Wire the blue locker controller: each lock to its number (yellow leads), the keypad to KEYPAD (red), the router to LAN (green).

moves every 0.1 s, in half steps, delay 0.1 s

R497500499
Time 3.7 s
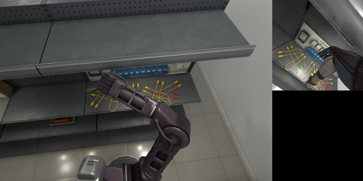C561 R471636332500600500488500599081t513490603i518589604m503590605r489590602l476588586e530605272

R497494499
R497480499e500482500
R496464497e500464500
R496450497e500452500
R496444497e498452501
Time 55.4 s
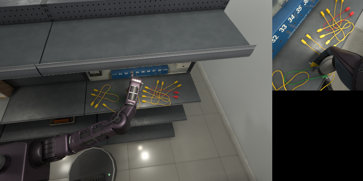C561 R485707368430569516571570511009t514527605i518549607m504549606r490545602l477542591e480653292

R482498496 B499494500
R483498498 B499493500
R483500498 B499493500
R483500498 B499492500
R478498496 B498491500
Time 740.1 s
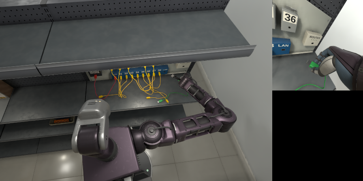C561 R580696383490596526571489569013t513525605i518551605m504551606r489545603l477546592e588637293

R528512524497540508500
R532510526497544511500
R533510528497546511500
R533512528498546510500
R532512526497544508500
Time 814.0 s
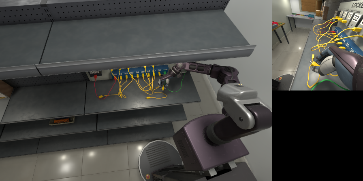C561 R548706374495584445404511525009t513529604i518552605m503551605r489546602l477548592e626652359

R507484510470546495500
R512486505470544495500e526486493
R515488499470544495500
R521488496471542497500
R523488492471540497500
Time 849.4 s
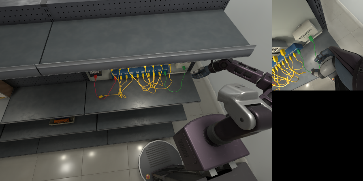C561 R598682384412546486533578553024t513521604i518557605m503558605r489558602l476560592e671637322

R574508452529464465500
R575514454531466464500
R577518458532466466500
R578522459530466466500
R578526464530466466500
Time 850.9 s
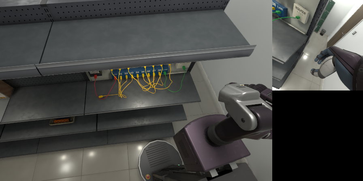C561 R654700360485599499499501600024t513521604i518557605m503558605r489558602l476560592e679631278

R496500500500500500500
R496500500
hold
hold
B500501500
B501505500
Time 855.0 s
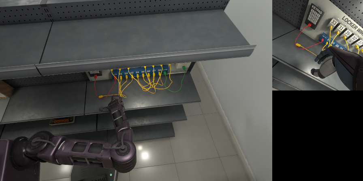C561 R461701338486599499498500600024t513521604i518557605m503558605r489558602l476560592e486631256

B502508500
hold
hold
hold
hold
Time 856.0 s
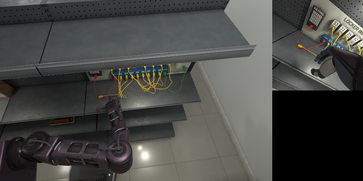C561 R459701338486599499498500600024t513521604i518557605m503558605r489558602l476560592e484631256

R489524506503500492500t500504499i500497499m501499499
R482540514506500486500t501516496i500491498m501496499
R479552520506498481500t500505499i500497499m500499500
R477566530506498477500t501513496i500493498m500496499
R478576541508498476500t500497501i500501500m500500501
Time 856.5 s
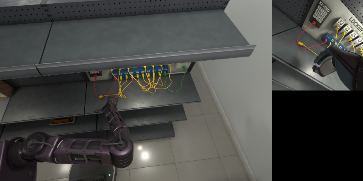C561 R457712341498600503497497600008t513532602i518550604m503554605r489555602l476557592e485638264

R481572559507500483500t499492503i500504502e493520603
R488564572i500506502e484502621
R492552581e478496618
R497540585499500503500t500498500
R500524581
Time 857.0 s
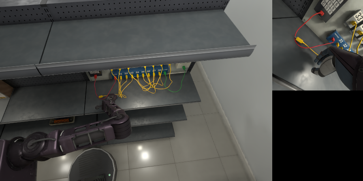C561 R454726357506600505496495600018t512524605i518555605m504555605r489555602l476557592e482640286

R503512571e472512559
R502504551
R500502534
R499498519
R500498509
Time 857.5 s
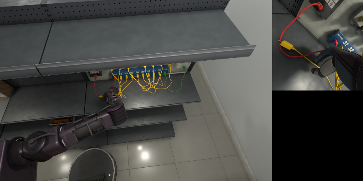C561 R455729372504600505496495600018t512524604i518555605m504555605r489555602l476557592e476642301

hold
hold
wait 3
R498498501
hold
hold
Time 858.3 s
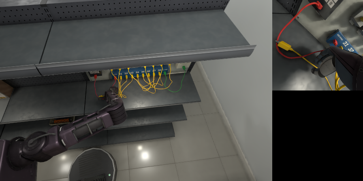C561 R455729373505600505496495600018t512524604i518555605m504555605r489555602l476557592e476642301

hold
R497506504500496500500
R497512508501492502500
R497516508
R498516505
R497512504
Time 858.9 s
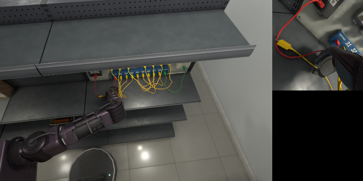C561 R455732374503600506493495600018t512524604i518555605m504555605r489555602l476557592e474643303

R498508501
R499508498
R500508500
Rt501503501i500495500m500495500r500494500l500493500
hold
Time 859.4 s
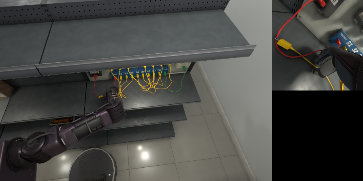C561 R455732374503600506493494600017t512525604i518555605m504555605r489555602l476557592e474644304

Ri500494500m500495500r500494500l501493499
Rt501505500i500494500m500495500r500494500l501493499
Rt501505500i500494500m500495500r500494500l500494500
Rt501506500i500494500m500494500r500494500l500495500
Rt501507499i500494499m500494499r500494500l500495500
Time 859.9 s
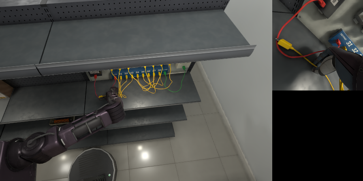C561 R455732374503600506493495600006t511527605i518546606m504546606r489545603l477545592e474644304

Rt501508499i500494498m500494499r500494500l500495500
Rt501509499i500495498m500495499
Rm500495500
Rt502508497i499497499m500498498
Rt503517494i499492497m500494497
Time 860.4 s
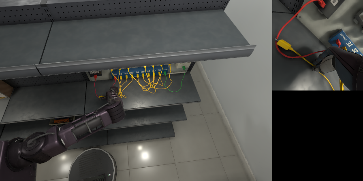C561 R455732374503600506493494600000t511530606i518542605m503542607r489539603l477540592e474644304

Rt504525490i498488495m501492496
Rt504525490i498488495m501492496
hold
hold
Rt504525490m500491496
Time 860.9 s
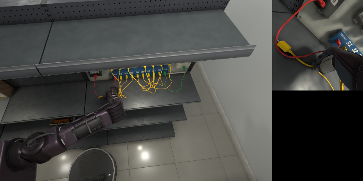C561 R455732374503600506493494600000t511532605i521538604m504542606r489538603l477540592e474644304

hold
hold
hold
hold
R502508499500502500500
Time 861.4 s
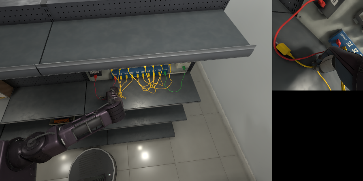C561 R455732374503600506493494600000t511533605i521537604m502542606r489538603l477540592e474644304

R505506497500506500500
R508506494499512498500
R511504490499518498500
R512504485500524500500
R514502479500528500500
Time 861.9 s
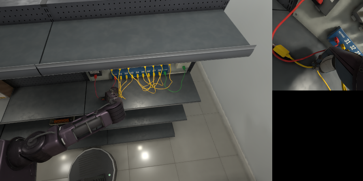C561 R456732373504600506504494600000t511534605i521537604m502542606r489538603l477540592e475644302

R512502476500530500500
R512502476499532498500
R509502475499532498500
R507502474500530500500
R505502475500526500500
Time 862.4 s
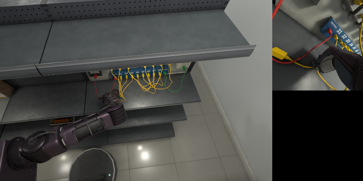C561 R459732367505600505530494595000t511534605i521537604m502542606r489538603l477540592e476644300

R504502478500522500500
R502502483500518500500
R502500486500514500500
hold
hold
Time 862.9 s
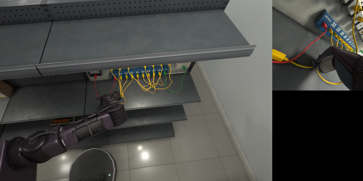C561 R461732364505600504543494590000t511534605i521537604m502542606r489538603l477540592e476644299

hold
R499502494499504498500
R501502488500506500500
R502502483500510500500
R504502478500512500500
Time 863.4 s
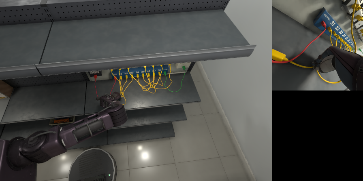C561 R461732363506600504545494589000t511534605i521537604m502542606r489538603l477540592e476644299

R506502472500516500500
R509504466500518500500
R510504463498520501500
R515504463497518499500t504523490
R517504464499516498500
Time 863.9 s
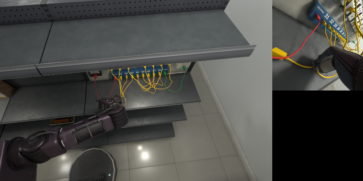C561 R463732355506600503559494581000t511534605i521537604m502542606r489538603l477540592e478643296

R519504467500512500500m502491496
R518504470500510500500
R516504474498508501500
R512504480497506499500
R511504486500506500500
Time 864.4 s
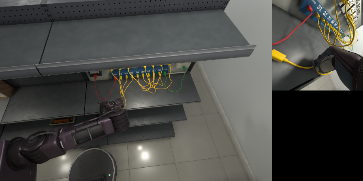C561 R467732349506600502565494576000t512534605i521537604m506542607r489538603l477540592e479642293

R506504490500504500500
hold
hold
hold
Rt502520491i496494497m498492496r500501500l500501500
Rt501509496i497501500m498499498r500506500l499506500
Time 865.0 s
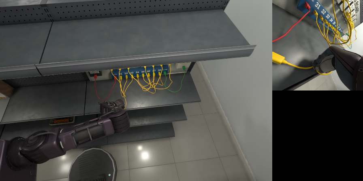C561 R468732348506600502566494575000t512534605i520537604m505542607r489539603l477540592e480641292

Rt501496499i498510501m499507499r499515502l499512500
Rt501491500i499514502m499508499r500510500l500513500
Rt501489500i500516501m499511499r501508499
Rt502487502i500515501m499509500r501504498l501505500
Rt504485503i499517502m500507500
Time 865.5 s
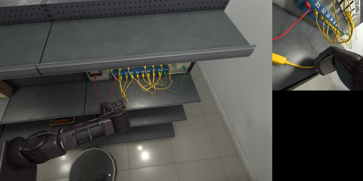C561 R469733347506600502567494574000t509536601i518543602m503553605r490552602l477554592e480642292

Rt505482504i499519503
Rt507480504i499520504
Rt504490503i500511502m500501500r500497500l500498500
Rt501507499i500494500m500498500
Rt500518496i501486498m500496499
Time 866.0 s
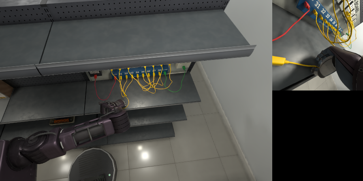C561 R469732347506600502566494574021t514525604i517561605m503556605r490551602l477553592e480641292

R498498501i500487498
R498490501t501515495i500491498m500497499
R497482499t501506498i500496499r500501501
R496478497t500495501i500502500m500502500r500504501l500503500
R495472498t499483503i500507501m500506501r500507500l500507500
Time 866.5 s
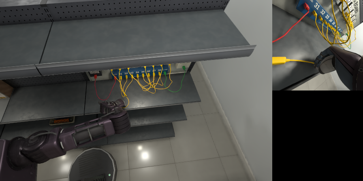C561 R469730347506600502566494574000t514540601i517550604m503552604r490552602l477553592e480640290

R494466501t499480504i500509502r500507500l500508500
R481466503502496504500i500507501m500504501
R466468504506492508500
R447478507511486512500r500501500
R435490509514480518500m500501500
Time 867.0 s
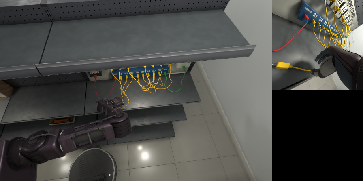C561 R463722348501600506563494578025t513520605i517559605m503558605r490559602l477561592e482638286

R430502509515478519500
R432508508514480518500
R438510507513484516500
R446510508511486512500
R458508506507488510500
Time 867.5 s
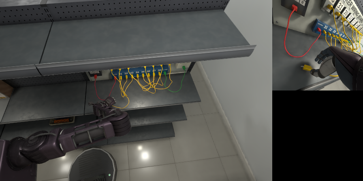C561 R448724351486598516551494586026t513520605i517559605m503559605r490559602l477561592e481639288

R471506504506492508500
R483504502
R491500500502498504500
hold
hold
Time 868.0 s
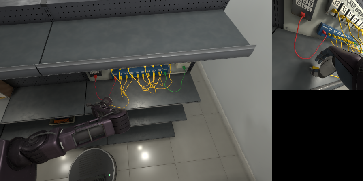C561 R442725352480596518547493588026t513520605i517559605m503559605r490559602l477561592e480641291

R497500499
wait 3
R497500499500496500500
R499500498500494500500
R500502496499490498500
R501502493499486498500
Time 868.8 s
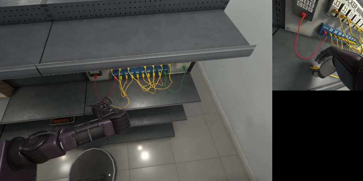C561 R442725351480596518545493589026t513520605i517559605m503559605r490559602l477561592e480640290

R501504493500482500500
R500504491500480500500
R500504491500480500500
R500502491500482500500
R499502494500486500500
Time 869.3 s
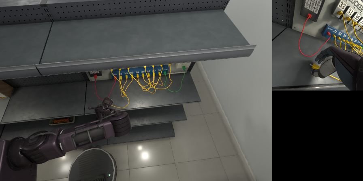C561 R443726349478596514530493595026t513520605i517559605m503559605r490559602l477561592e481639287

R498500496500490500500
R497500499
hold
hold
hold
